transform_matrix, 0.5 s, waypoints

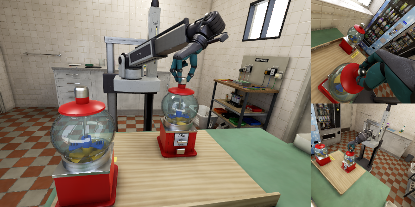R 680 187 313, 1 0 -100, 15 -99 0, 24, tips 16 28 122, 24 66 123, 6 67 123, -8 28 64, -17 31 56. Base. Camera 1234 -17 401, -93 17 -32, 16 98 6
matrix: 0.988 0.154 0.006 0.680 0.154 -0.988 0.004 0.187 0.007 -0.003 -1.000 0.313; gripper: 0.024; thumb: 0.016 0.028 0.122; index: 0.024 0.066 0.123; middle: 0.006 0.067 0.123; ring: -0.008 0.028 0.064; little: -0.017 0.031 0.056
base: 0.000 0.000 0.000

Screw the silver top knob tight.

matrix: 0.955 0.295 -0.002 0.679 0.295 -0.955 0.007 0.188 0.000 -0.007 -1.000 0.314; gripper: 0.026; thumb: 0.016 0.027 0.122; index: 0.024 0.067 0.123; middle: 0.006 0.068 0.123; ring: -0.008 0.029 0.065; little: -0.017 0.031 0.057
